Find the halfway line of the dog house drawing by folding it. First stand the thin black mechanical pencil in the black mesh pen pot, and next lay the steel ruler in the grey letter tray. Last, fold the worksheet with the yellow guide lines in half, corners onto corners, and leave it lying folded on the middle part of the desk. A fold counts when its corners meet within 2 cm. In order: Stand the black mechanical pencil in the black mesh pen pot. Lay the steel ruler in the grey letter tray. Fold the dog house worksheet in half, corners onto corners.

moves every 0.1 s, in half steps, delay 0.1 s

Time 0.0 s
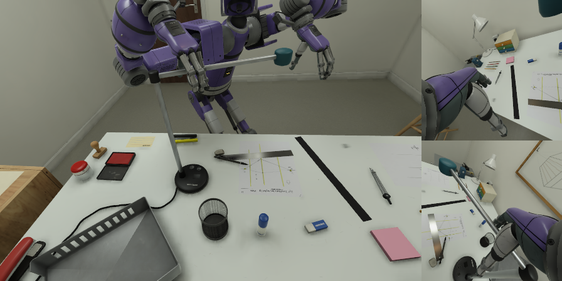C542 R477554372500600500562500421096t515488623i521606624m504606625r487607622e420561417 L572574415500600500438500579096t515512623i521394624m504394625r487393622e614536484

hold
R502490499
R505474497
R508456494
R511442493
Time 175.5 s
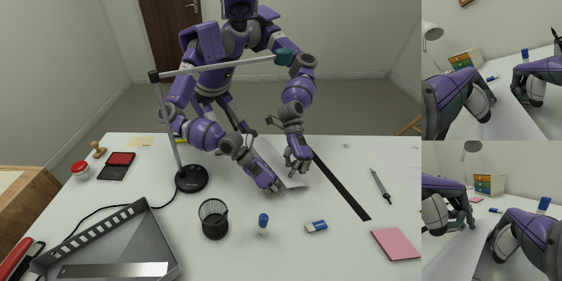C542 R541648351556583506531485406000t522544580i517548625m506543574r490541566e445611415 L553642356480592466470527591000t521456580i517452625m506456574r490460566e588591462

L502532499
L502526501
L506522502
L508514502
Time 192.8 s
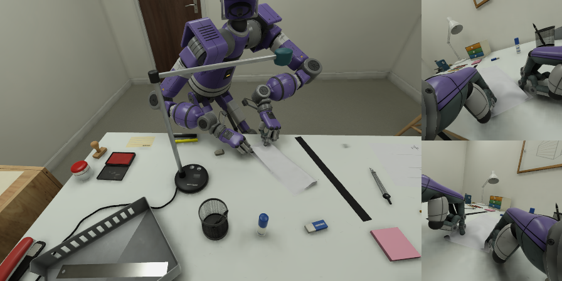C542 R524648396563576486539453421000t521544580i517548625m506543574r490541566e422619464 L542647406485592463457527586000t521456580i517452625m506456574r490460566e605604482

Ri500498499 L499492498
L497484497i500499500
R500504500 L496476499
R498500499 L499468498i500499500e505480489
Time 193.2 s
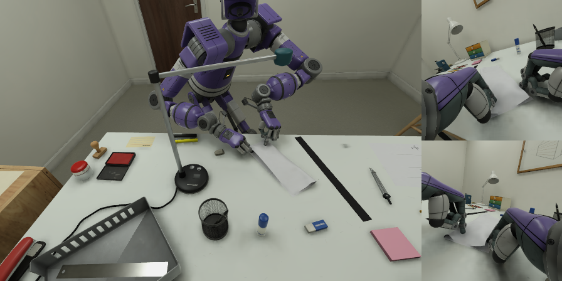C542 R524648396563576486539453421000t521544580i517547624m506543574r490541566e422619463 L542645405485592463457527586000t521456580i517453624m506456574r490460566e605603481

R498496499 L501464496
R493494496 L501464496i500498501
R487492494i499503501 L505464497i500498501
R483490489i499504501 L507470496
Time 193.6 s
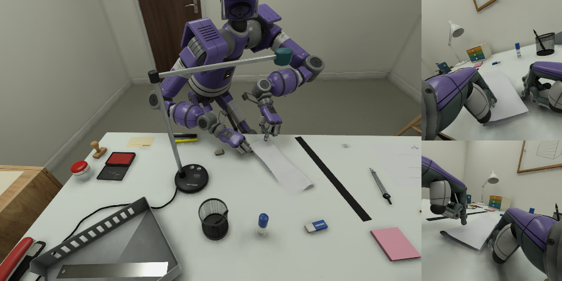C542 R523647395563576486539453421000t521543580i518545623m506543574r490541566e421617463 L542637405485592463457527586000t521456580i518453624m506456574r490460566e606599480

R478486483i500502501 L509476497
R477480479 L509484498
R478474477 L507488498
R483474480i499502501 L504494499
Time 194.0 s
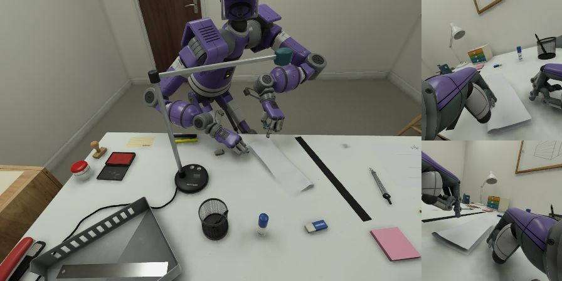C542 R519644392563576486539453421000t521544580i518547624m506543574r490541566e417612459 L544633404485592463457527586000t521456580i518452625m506456574r490460566e607597480

R489480486 L502498501
R496488493i500501500 L500498500
Le501492496
hold
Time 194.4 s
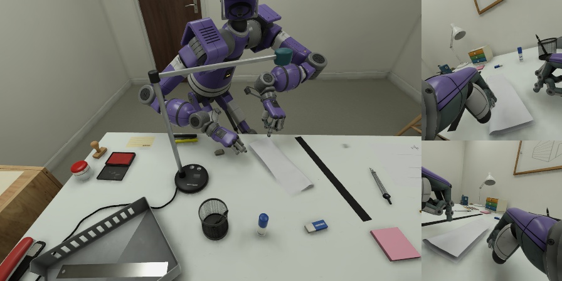C542 R517640390563576486539453421000t521544580i518546624m506543574r490541566e415609457 L544633404485592463457527586000t521456580i518452625m506456574r490460566e608597480

Ri500502501
R500498500i499502501 L502498501
R499486496501500504500 L511490503502500501500
R497472491504502507500e490474472 L521480506
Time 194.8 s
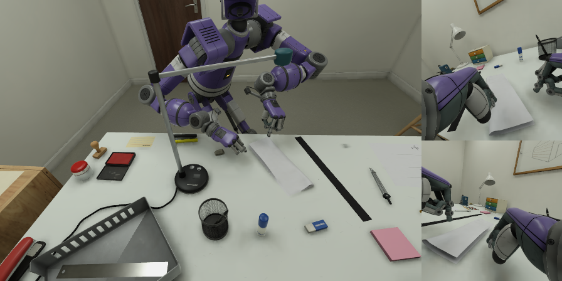C542 R517639389562577486540454421000t521544580i517547624m506543574r490541566e415608456 L545632404485592464457527586000t521456580i518452625m506456574r490460566e608596480

R494460484507502511500i500501500e487462459 L533468510504500501500
R492450479509504513500e488454450 L543462511507500504500
R492442477509504517500e490448443 L548454512507500504500
R492438477509504517500e493442439 L552452514507500504500
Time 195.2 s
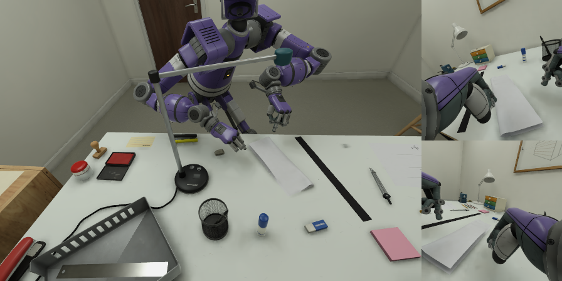C542 R515631386556582489541461418000t521544580i517548624m506543574r490541566e412599447 L552626406484593467456523587000t521456580i518452625m506456574r490460566e615590484

R494444477508504515500 L547456512508502502500
R496452480507504512500 L539464510508500502500
R496464486505502510500 L529472509
R497474491504502507500 L521480506503500503500
